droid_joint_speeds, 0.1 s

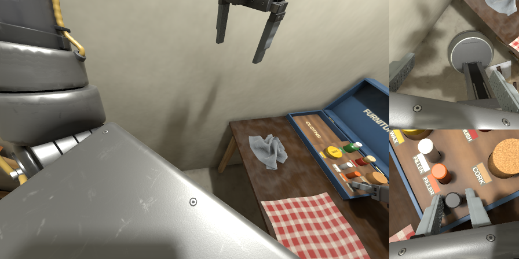R joints 94 66 -116 101 -38 -6 -85, 567 -426 57, 45 23 -86, 46 -89 1, 34. L joints 154 15 -121 100 -71 58 148, 440 149 452, 0 0 -100, -34 -94 0, 110. Torso joints 704. Head 35 55. Camera 109 41 588, 47 33 -82, 57 -82 0

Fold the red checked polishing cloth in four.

[0.09, 0.03, 0.03, 0.06, -0.11, 0.01, 0.04, 0.69, 0.01, 0.01, 0.01, 0.01, 0.00, 0.00, 0.01, 0.00, 0.000, 0.00, 0.00]
